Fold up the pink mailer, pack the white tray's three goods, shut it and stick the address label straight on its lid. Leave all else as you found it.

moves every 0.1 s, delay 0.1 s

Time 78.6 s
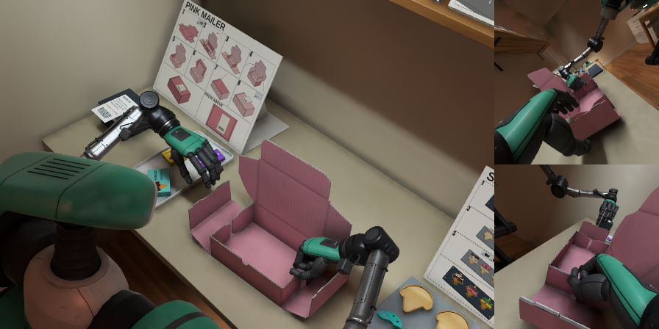C543 R531800484465593489428481566000t535565602i520542564m505540564r490538558l478538554e534762400 L470781544535588467435548560064t515492624i521413626m504414625r488413621l473412609e389766515

Rl501499500 L498507507498499498500t500497500i500504500m500504500r500504500l500504500
L498509506t500497500m500505500r500505500l500504500
L500510505498500499500t500495500i500505500m500505500l500504500
L501511503498500498500t500496500i500505500m500505500r500505500l500504500
Rr500500504 L502511501498500498500t500496500i500505500m500505500r500504500l500504500
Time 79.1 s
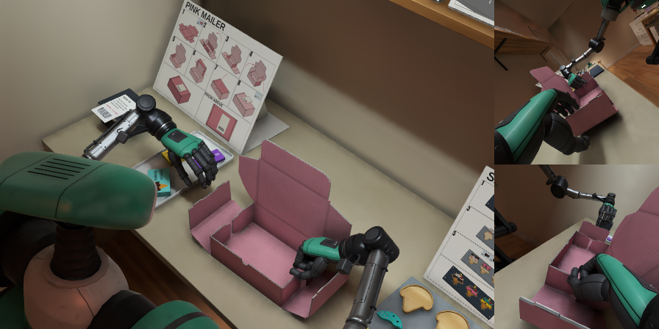C543 R531800484465593489428481566000t535565602i520542564m505540564r490538558l479537554e534762400 L468785546538586465436551557054t515487624i521417625m504419626r488419621l473418609e389766515

L503511500498500498500t500496500i500505500m500505500r500505500l500504500
L504510500497500498500t500496500i500505500m500504500r500504500l500503500
Rt500492507 L504510500t500496500i500505500m500504500r500504500l500504500
L504511500498500499500t500496500i500505500m500504500r500504500l500504500
Rl500501500 L504511500498501498500t500496500i500505500m500504500r500504500l500504500
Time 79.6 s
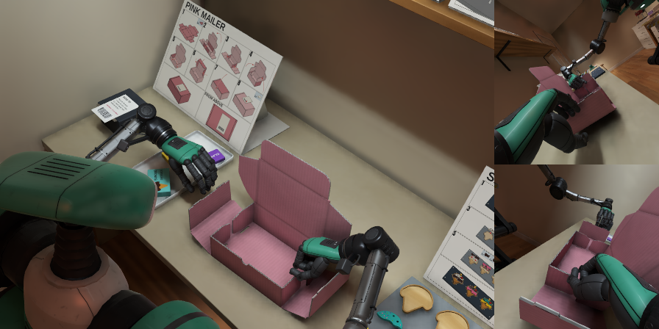C543 R531800484465593489428481566000t534565602i520542564m505540564r490537559l479537554e534762400 L469790545541583462438556556040t515481624i521426625m504426626r488426621l472424609e390768513

L503511501498500498500t500496500i500505500m500504500r500504500l500504500
Rt501492507l499500500 L503510500498500498500t500496500i500505500m500504500r500504500l500504500
L503511500498500498500t500496500i500504500m500504500r500504500l500504500
L504511500498500498500t500496500i500504500m500504500r500504500l500504500
Rl501500500 L504511500497500498500t500496500i500504500m500504500r500504500l500504500
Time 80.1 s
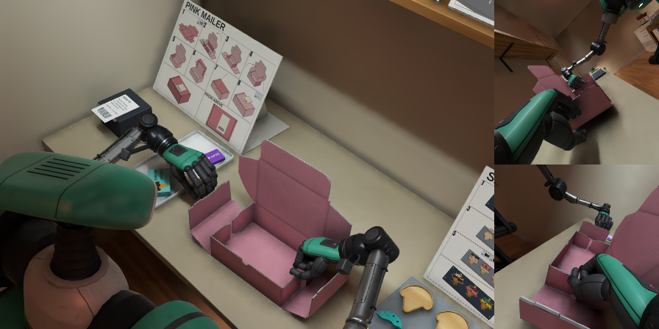C543 R531800484465593489428481566000t534565602i520542564m505540564r490537559l478537554e534762400 L470795545545580459441560554027t515475624i521433625m504433626r488432621l472430609e392770512

Rr500500503 L503511500t500496500i500504500m500504500r500504500l500504500
L503510501498500499500t500495500
L503508501498500499500t500492498i500505499m500503499
Rr499500503 Lt499500500i500501500m500501500
Rt502492507 L502502501500500500500t499501500i500499500
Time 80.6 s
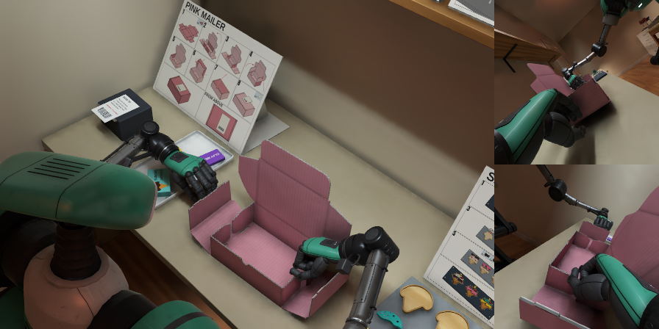C543 R531800484465593489428481566000t534565602i520542564m505540564r491537558l478538554e534762400 L471799544547577456443564551013t515467624i521439625m504438625r488437621l472435609e394771511

Lt500502501
hold
hold
L510500494
L518498487
L520494484
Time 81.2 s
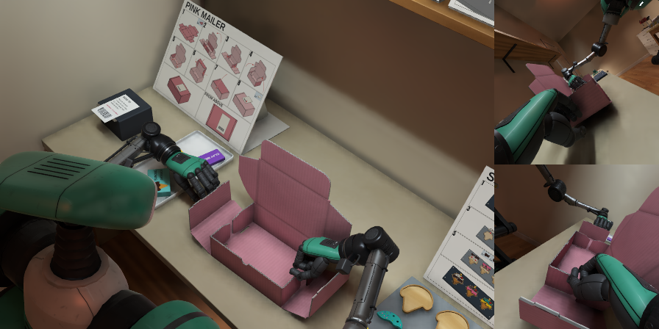C543 R531800484465593489428481566000t535565602i520542564m505540564r490537558l478538554e534762400 L473798542547577456443564552016t515469624i521438625m504438626r488437621l472435609e394772511

L519491485498500499500
L519492486496500496500e503505496
Rt501492508 L519494486495500495500
L520496484496500497500m499498501
L521498483499500499500m499497501
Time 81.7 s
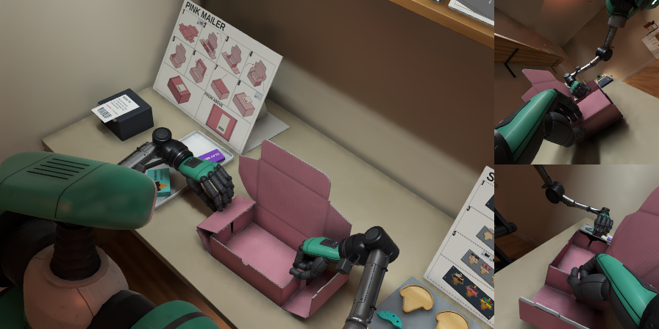C543 R531800484465593489428481566000t535566602i520542564m505540564r490537558l478538554e534762401 L483793533551572453447569548015t515469624i521438625m504440625r488437621l472435609e395775508

Rt500491507 L520499485502500502500m499497501
L518499488504500505500t500499500
Rr500500503 L514498492508500509500m500499500
L511499495511500512500
L509501497512500513500m501501500
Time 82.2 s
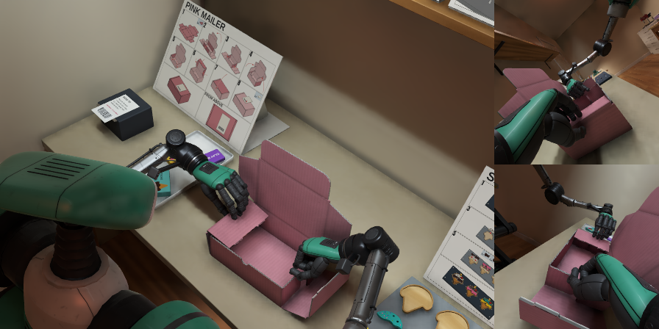C543 R531800484465593489428481566000t534565602i520542564m505540564r490537558l478538554e534762400 L491792526542582461439557556019t516470625i521437625m503436625r488437621l472435609e397775507

L507503498512500513500t499498499
L506506498512500513500m500502500
L505508498512500514500i501501500
L505510498512500514500
L505513499512501513500m500502500
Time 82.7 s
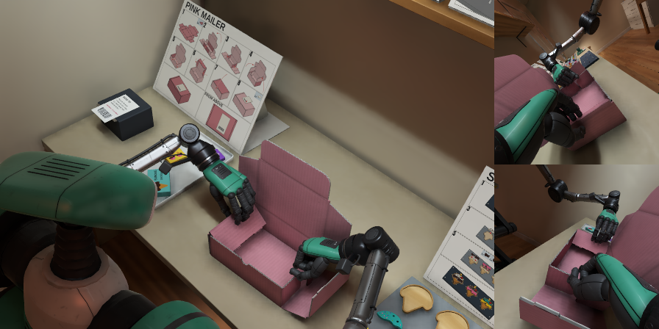C543 R531800484465593489428481566000t534565602i520542564m505540564r490537558l478538554e534762401 L492794525521596480430529565017t515469624i521437625m504437626r488437621l472435609e398771511

L505516499511503512500i500501500
L504518500510504511500
L502519501508505509500i499502500m501502499
Rt501491508 L501520502506505507500
Rl499500500 L500516503504503504500t501496500i499506499m500504499r500502500l500503500
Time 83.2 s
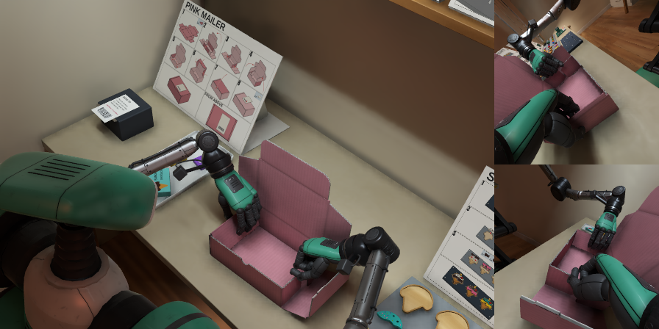C543 R531800483465593489428481566000t534565602i520542564m505540564r490537558l478538554e534762400 L493800524502600498431503572018t515469624i521435626m504436626r488437621l472435609e404768513

L500510504t502484495i500512496m500506498r500507500l500506500
Lt503474490i499517494m500509497
Rl500500501 Lt503472488i499518493m500509497r500506499
Rl501500501 Lr500505498l501502500
Rt502491508 Li500517493m500508497r500505498
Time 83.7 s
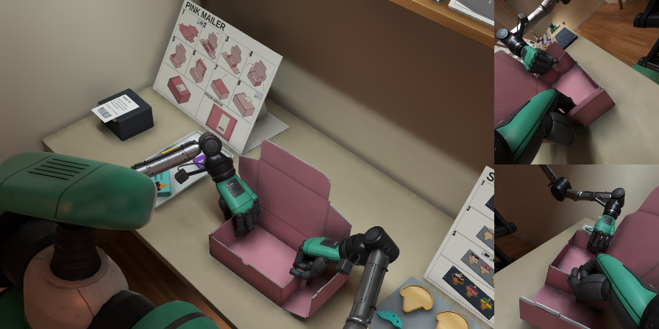C543 R531800484465593489428481566000t534565602i520542564m505540564r490537558l478537555e534762401 L493803525500600500432499574009t515463623i521439625m504440625r487441622l472441609e405768512

Li500517494l500501500
hold
hold
Rt502491507
R500515497
R500498498l500500499
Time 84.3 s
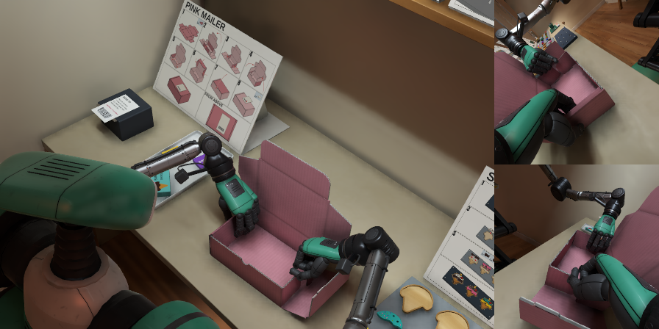C543 R531800484465593489428481567000t534565602i520542564m505540564r490537558l478538555e534762400 L493803525500600501432499574009t515463623i522439625m504440625r487442622l472442609e405768512

R498481499496501501500
R489474505499507499500
R480479511500514496500t499505496r500500499 Lm500506498r501505498
R475490513500517495500t499508494r500500498e502503482
R474497515501518494500t499507494
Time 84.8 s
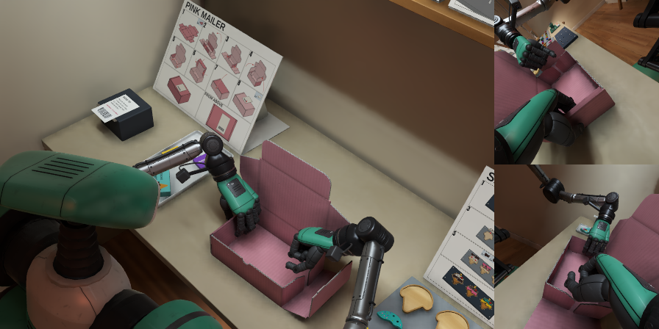C543 R525791486467594491437485577000t535560606i520542564m505540564r490537561l478538554e536762395 L493803525499600501432499574008t515463622i522440625m504440625r487442621l472442609e405768513

R474501515501518494500
R474500515501518494500
R473500515502518494500
R473500515502519494500 Lt503478491
R473500515501519495500
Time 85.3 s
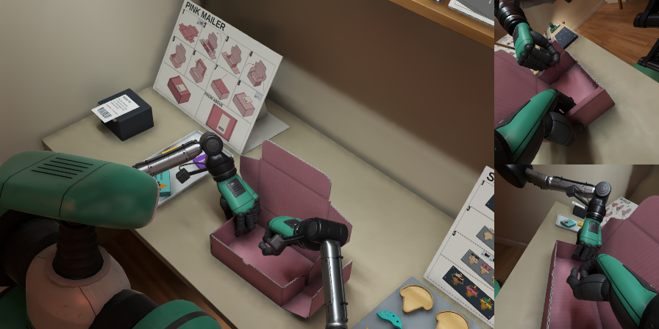C543 R512790494477597502462489592000t535565602i520542564m505540564r490537559l478538554e535764391 L493803525499600500432499574008t515463622i522440625m504441625r488442621l472442609e405768513

R474500516501518494500
R474500516501518494500
R474500516502518494500
R474500516502518494500
R474500516501519494500
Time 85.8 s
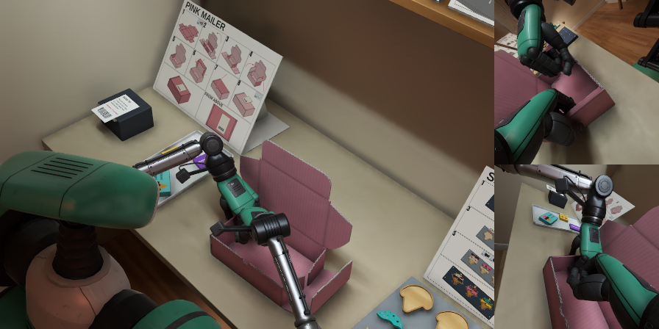C543 R498790503489599510494489599000t535565602i520542564m505540564r490537559l478538554e531768396 L493803525499600500432499574008t515463622i522440625m504441625r488442621l472442609e405768513

R473500516501519493500
R475500515501517493500 L500503500499500500500
R485500510501511496500
hold
hold
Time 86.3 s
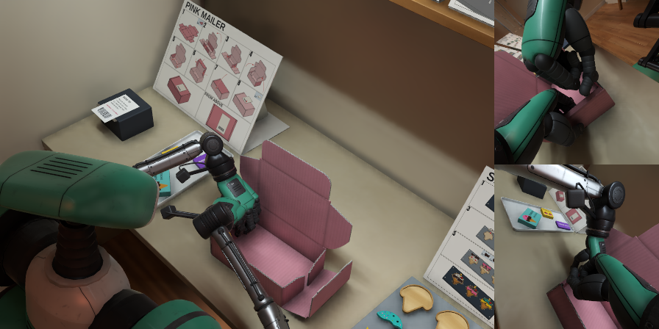C543 R486790510503599514522486596000t535565602i520542564m505540564r490537559l478538554e521772410 L493803525499600500432500574008t515463622i522440625m504441625r488442621l472442609e405768513

Lt502478491m501506498r501506497
hold
hold
R502508501
R503515502500501500500 Lt502480492i498515494m500505498r500504498
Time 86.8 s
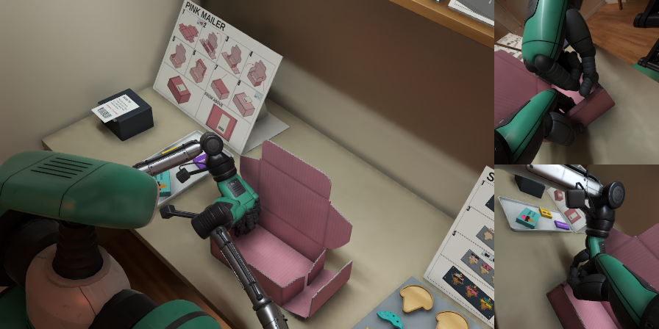C543 R487791511503599514523486596000t535565602i520542564m505540564r490537559l478538554e521773410 L493803525499600500432499574007t515463623i522440625m504441625r488443621l472442609e405767513

R503517501
R502516500
R501517499 Lt502481492i499514494
R502521499 Lt502481493m500504498
R502520500t499498503 Li499512496
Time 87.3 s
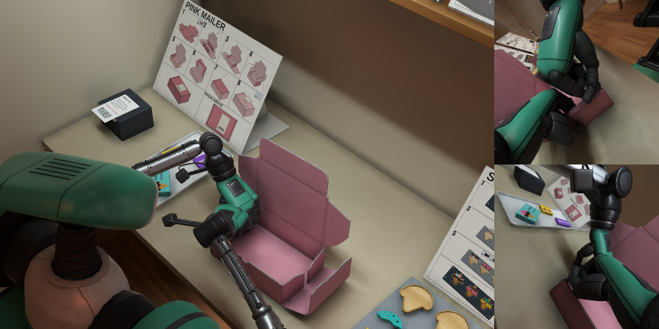C543 R487796511502599516523484596000t536568597i520542564m505540564r490537559l478538554e521775408 L493803525499600501432499573005t514462622i521442624m504442624r488444620l472442609e405767512

Rt498495506 Lt503481493i499512496m500504499l500502500
Rt497494508 L502502499
R504517500t497493509
Rt496492509 Lt503482494i499511496m500503499
R504520501t495491510 Lt503486496i499508497m500502500r500502499
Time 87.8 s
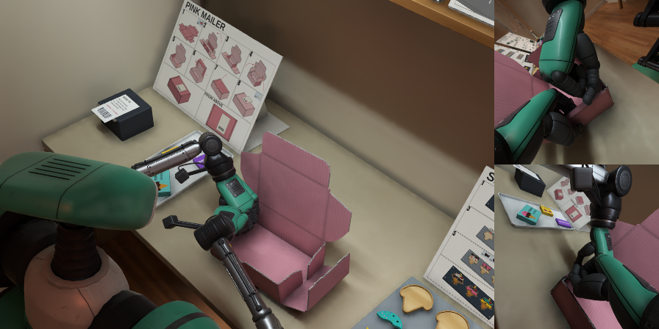C543 R487797511501599517523483596000t536570596i520542564m505540564r490537559l478538554e521775407 L493803525499600501432499573005t514462623i521443625m504443625r488444620l472444609e405768512

R503522501t495490511 Lt502489497i499507498m500501500r500501500
R504523500t494490511 Lt502490497i499506498
Rt494488512 Lt502491497i500505498m500500499
Rt494487513 Lt503492497i500504498
Rt493487513 Lt503493498
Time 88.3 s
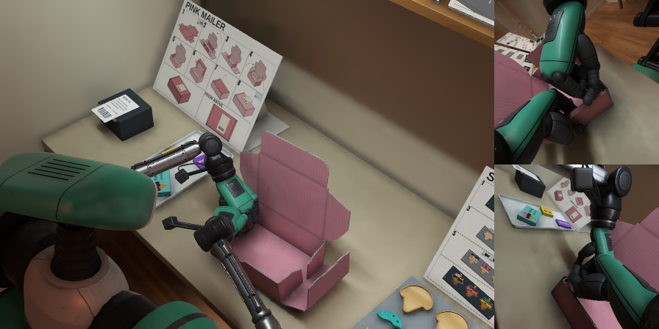C543 R486797511501598518523482596000t535570596i520542564m505540564r490537559l478538554e520775406 L493803525499600501432499573006t514464623i521443625m504443625r488445620l472444609e405768512

Rt493486514 Lm500501499
Rt493485515 Lt502494499i500503499
R505522500t493484515 Lt502495499i500502500r500499500
Rt493483515 Lt501496499
Rt493482516i500501500 Li500501499r500498501
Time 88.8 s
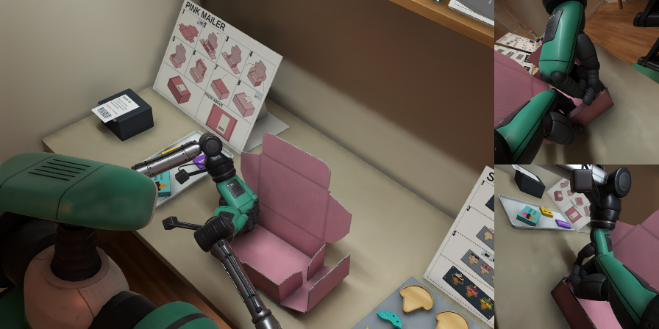C543 R486797511501598518523482596000t534569597i520542564m505540564r490537559l478538554e520776406 L493803525499600501432499573007t514465624i521443625m504443624r488444620l472444609e405768512

Rt493482516 Lt501497499i500501499
Rt493481516 Lt500499500i500501500r500501500
Lt500501500i500499501m500499500r500500499l500499500
Rt493481516 Lt500501500i500498500m500498500r500499499l500498500
R504521500 Lt500499500i500499500m500499500r500499500l500499500
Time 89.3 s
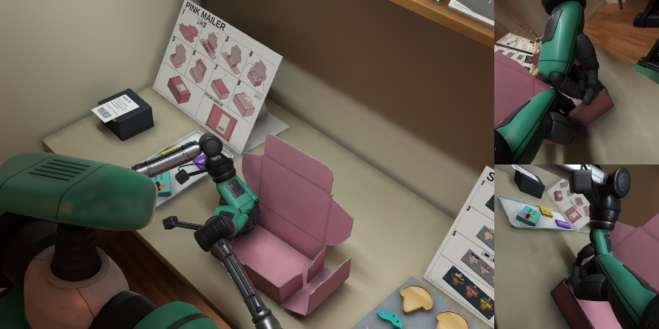C543 R487796511501598518523482596000t533568598i520543563m505540564r490537559l478538554e520775406 L493803525499600500432500574009t514466624i521442625m504443624r488444620l472444609e405768512

R504512500 Lt501500500m500499500r500499500l500499500
R504500499t495482515e503494505 Lt501502500i500498500m500497500r500498500l500497500
R509486495 Lt501506500i500494500m500494501r500493501l499491500
R515474488498499498500t496487511i500499500 Lt500502500i500497500m500497501r500496501l500493500
R523468481500494500500t501499502 Lt500506500i500493500m500494501r500492501l500492500
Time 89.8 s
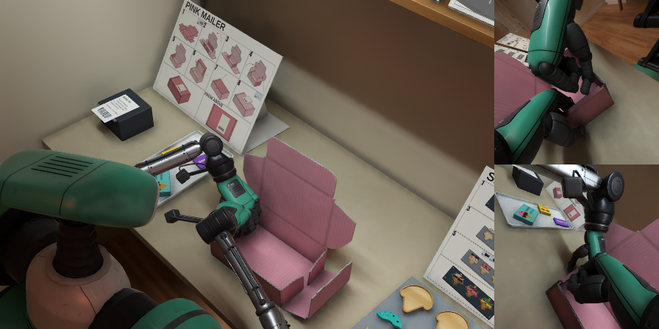C543 R489792510503599514523486596000t528553612i520543564m505540564r490537559l478538554e522773408 L493804526499600499432500574018t515470624i521437625m504438624r488438621l471437609e405768512

R530469478502488500500t506509493 Lt500503500i500497500m500497500r500496500l501495500
R533480478503484501500t506513489 Lt500507500i500494500m500493500r500493500l501493500
R532490481503483502500t504510491
R531494482504482502500t501506495
R531495482504481502500
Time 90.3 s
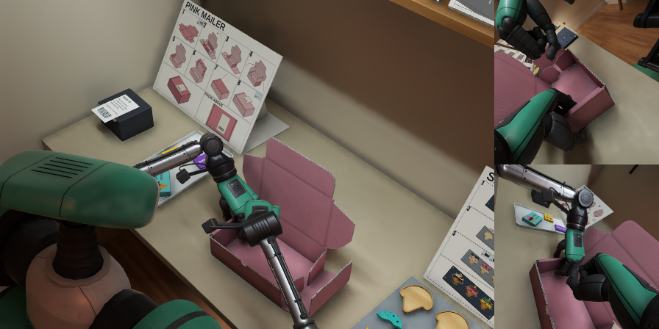C543 R505780499497598519499481598000t534563603i520542563m505540564r490537559l478538554e533766393 L493804525499600500432500574032t514477624i521430625m504430625r488430621l473428609e405768512

R531495482504482502500 Lr500499500
R531496483504482502500t500501499
R530496483504482502500
R530496483504481501500
R530495483505481501500
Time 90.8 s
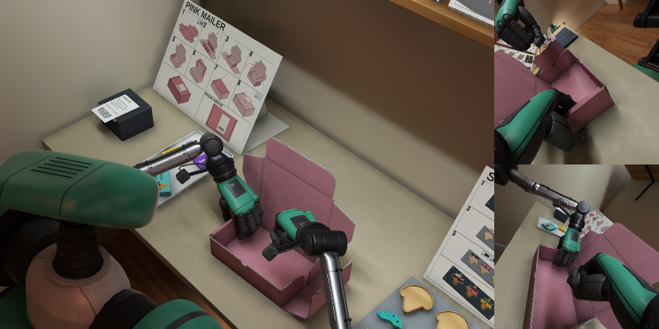C543 R522777490487596524467473590000t534565602i520542563m505540564r490537559l478538554e539759377 L493804525499600500432500574033t514477624i521430625m504429625r488429621l473427609e405768512

R530495483505481502500
R531496483504481502500
R530496483504481501500
R530495484504481501500
R528495485504483501500
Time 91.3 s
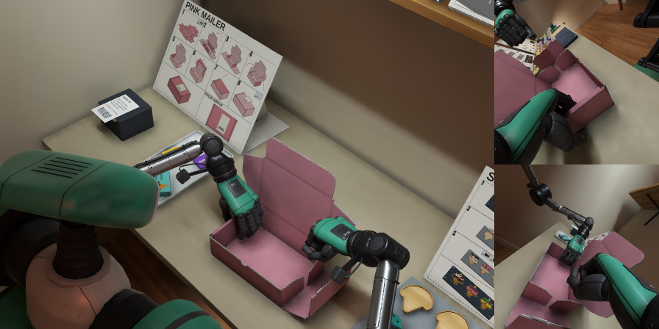C543 R540774479475593526436464568000t534565602i520542563m505540564r490537559l478538554e540758378 L493804525499600500432500574033t514477624i521430625m504429625r488429621l473427609e405768512

R517498490502489501500
hold
hold
hold
hold
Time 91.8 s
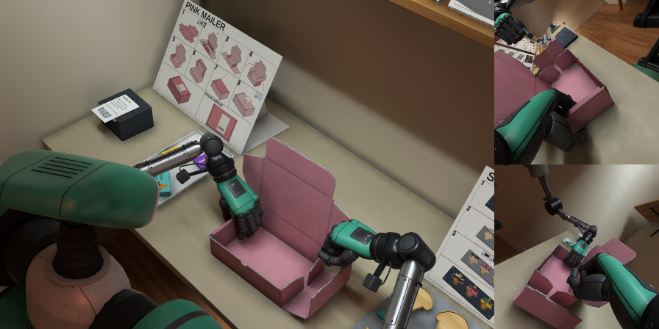C543 R544774477472593525431462561000t534565602i520542563m505540564r490537559l478538554e540757381 L493804525499600500432500574033t514477624i521430625m504429625r488429621l473427609e405768512

hold
L499500499
L498499498
L498498499
hold
hold
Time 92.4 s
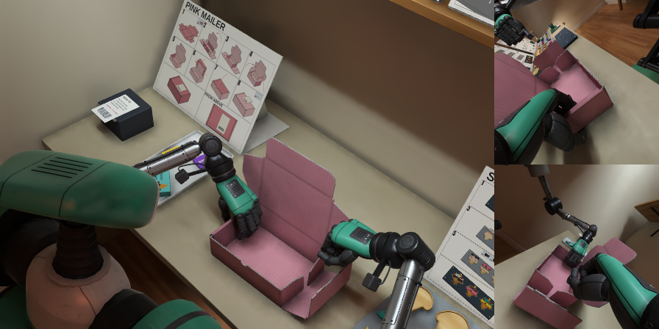C543 R544774477472593525431462561000t534565602i520542563m505540564r490537559l478538554e540757381 L493803525499600500432500574033t514477624i521430625m504429625r488429621l473427609e404768512

hold
Rt500500501i500498503
Rt499488511i500493521m500498510r500499503l500500501
Rt495467521i501508549m500508537r500498525l501496512
R500499500t488441521i502546558m499536556r498521554l500503538
Rt483445510i504567538m499559546r497555557l496536552
Rt486457498i500549510m499550522r498565533l489565534
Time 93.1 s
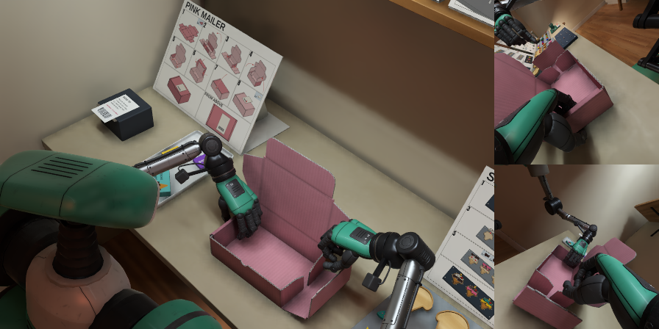C543 R544774477472593525431462561004t530531625i521551616m505548604r490536590l483534571e540757381 L493803525499600500432500574033t514477624i521430625m504429625r488429621l473427609e404768512

Rt491478495i498522497m500527503l495560508
Rt496490497i498509497m500515499l502529494
Rr500510498l501511495
Rm500506500
Ri500501500l500504498
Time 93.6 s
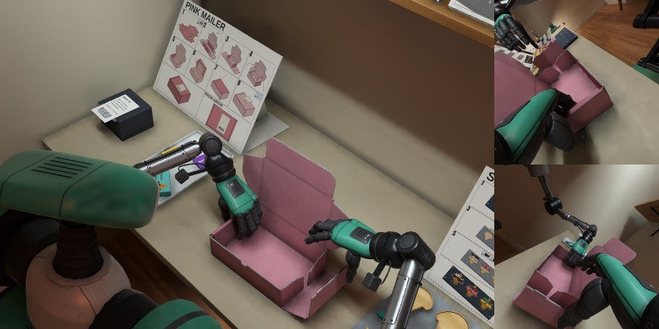C543 R544774477472593525431462561096t515488623i521605624m504604625r488602622l472600604e540757381 L493803525499600500432500574033t514477624i521430625m504429625r488429621l473427609e404768512

hold
hold
hold
R499500499t500502501i500497501m500497500r500498500l500498501 L500486499
R499500498t500505501r500497500e501497495 L500472499
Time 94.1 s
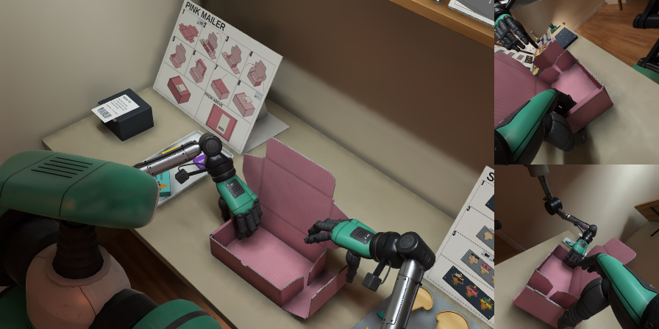C543 R544774477472593525431462561096t515488623i521606624m504606625r488607621l472604602e540757381 L493803525499600500432500574033t514477624i521430625m504429625r488429621l473427609e404768512

R499499498500501500500i500497501m500499500r500495500l500497502 L500462499500498500500
R500499498t500508502i500497501m500500501r500494500l500496502 L501461497500495500500r500501500
R499500498t500502500i500497500m500497500r500498500l500501500 L504471493500490500500t501496500i500502500m500501500e497493505
R499500498t500503500i500496500m500495500r500495500l501499501 L506484489500485500500t501499500i500501500l500501500
R499500498500501500500i500496500 L507493487500482500500t501497500i500501500
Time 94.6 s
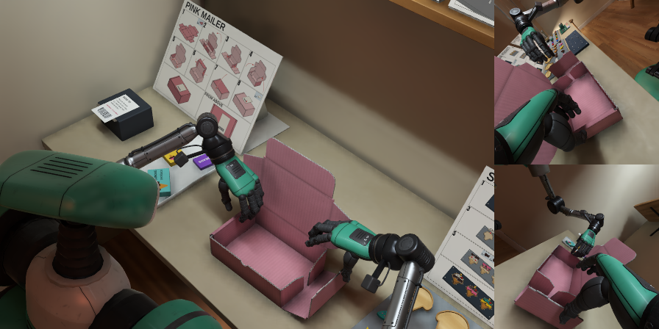C543 R544774476472593525431462562091t515494624i521599626m504601625r488599622l472602604e540756379 L494785522500600500422500563030t515475624i521431625m504430625r488429621l473427609e403764515

R499499498i500496500m500495500r500495500l500497502 L508497487500482500500t500500501m500501500r500501500
R499499498i500496500m500495500r500497500l500495502 L508498487500482500500t500498500i500501500l500501500
R500500498t500501499i500496500m500495500r500495500l500496502 L507498487500482500500t500499500m500501500r500501500l500502500
R500500498500501500500t500504500i500496500m500495500l500499501 L507499487500482500500t500497499i500501500r500501500
R499500498t500505500i500496500m500495500r500495500l500497501 L507499487500482499500t500495499i500502500r500502500
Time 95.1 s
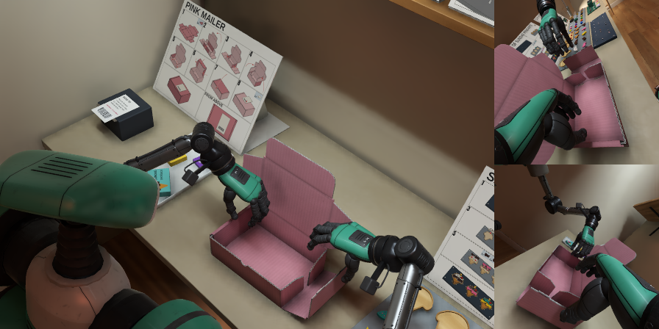C543 R543774475472593525432462563079t515499624i521592626m504594625r488592621l472595607e540756377 L499784515499600500406499533027t515473624i521432625m504431625r488431621l472430609e401767513

R499499498t500505500i500496500m500495500l500496502 L508499487500482499500t499500500i501500500m500499500
R499499498t500504500i500496500m500495500r500495500l500494502 L507499487500482500500t500497500i500502500m500501500r500502500l500501500
R499499498t500504500i500496500m500495500 L508499487500482500500t500502500i500501500
R499500498500501500500t500504500l500498500 L507499488500483500500t500499500m501500500l500501500
Rt500501500i501500500m500499500 L504499492500490500500t500496499i500502499m500501500
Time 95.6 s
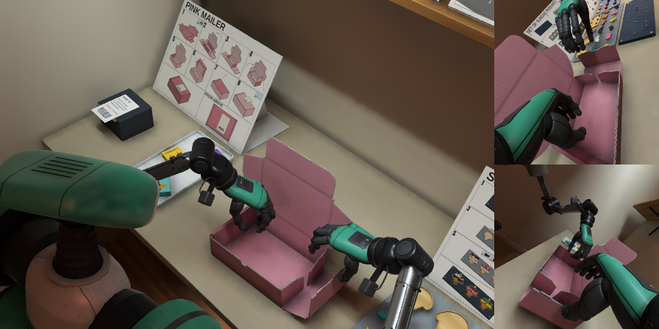C543 R543774474472593525432462563066t515505624i521587626m504587625r488586621l472588610e540756376 L503784509500600499400500503024t515471624i521434625m504432625r488433621l472431609e402770511

Rt500506500i500498500m500498500 Lt500501500i500499500m500499500
Rt500501500i500501500m499500500 Lt500498500i500502500m500501500
Rt500505500i500498500m500498500 Lt500498500
Rt500499500i500499500m499500500 Lt501497500
Rt500499500i500499500m501500500 Lt514494500i500490501m500496502r500499501
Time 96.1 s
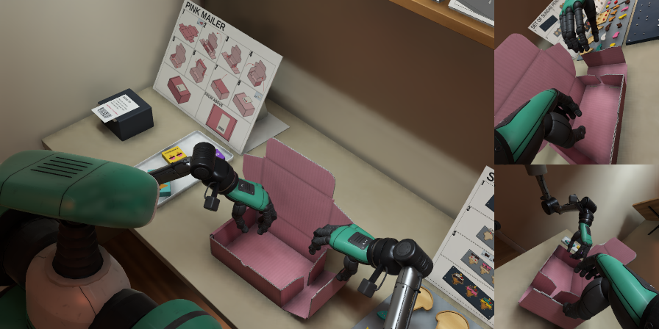C543 R543774474473593526433462564060t515510625i521585626m504585625r488586621l472588609e540756376 L503784508500600499400500497019t515468623i521436625m504433625r488433621l472431609e403770510

Rm500501500 Lt537479492i502462498m500476505r499487503l499496500
Lt547461477i504439486m500442497r497462501l494481498
Lt534449463i505439474m500431482r495437485l490465491
Lt502447457i503464478m500444472r496442476l490458481
Lt488465472i502484486r498465477
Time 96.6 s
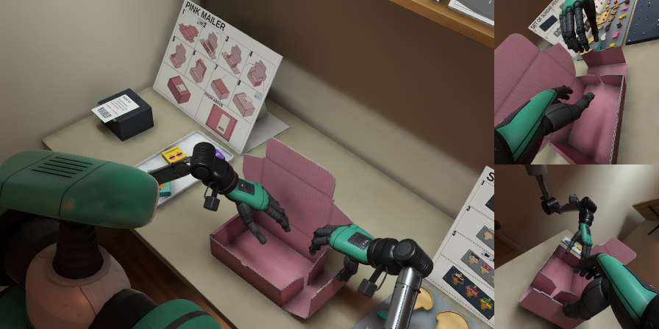C543 R543774474473593526433462564062t515508624i521585626m504586625r488586621l472588609e540756376 L503784508500600500400500497040t570421594i525367608m504365618r484379617l464403604e403770510

Lt491486489i501497497m500494494r500491492l499486489
Lt497500501i500515511m500510509r500501501l500494494
Lt501511511i497566517m501554523r501523515l500505504
Lt494521519i494593484m501598498r505576513l506544516
Lt480529522i495573452m501591455r507598473l515577494
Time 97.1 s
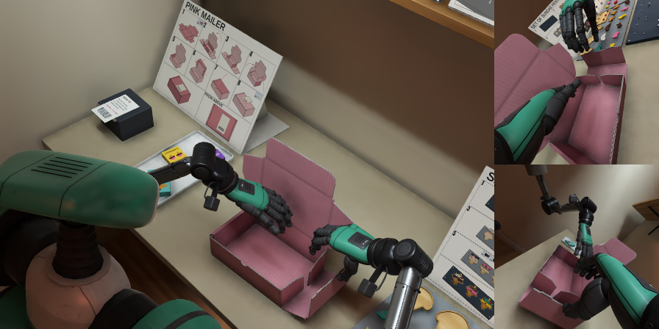C543 R543774474473593526433462564062t515508624i521585626m504586625r488586621l472588609e540756376 L503784508500600500400500497000t560405583i525408619m504387625r484376614l461386594e403770510

Lt477523516i497530453m501550442r505569440l515568462
Lt482515507l517531454
Lt488512503i499500493l505505475
Lt490513502i498499496m500500494l500500492
R502501498501500500500t500502500i500499500m500498500r500498500l500498500 L500503499r500500498l500500497
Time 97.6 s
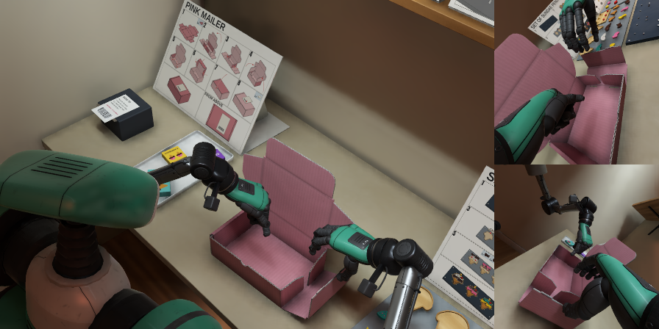C543 R543774474473593526433462564062t515508624i521585626m504586625r488586621l472588609e540756376 L503784508500600500400500497000t541422606i521457568m505460567r490462560l478463558e403770510

R515509489503500503500t500505500i500498500m500499500 L500519499t496512497i498499498m500499497
R528518480505500506500t500502500m500498500l500498500 L501536499t498511499i499499498l501500498
R530523478507500507500t500504500i500498500m500498500r500498500l500498500 L502543498i499500497
R525522482507500506500t501512499i500494500m500495500r500495500l500496500 L501543499t498503500i500500498l500500498
R515517490504500504500t500503500i500496500 L500539499
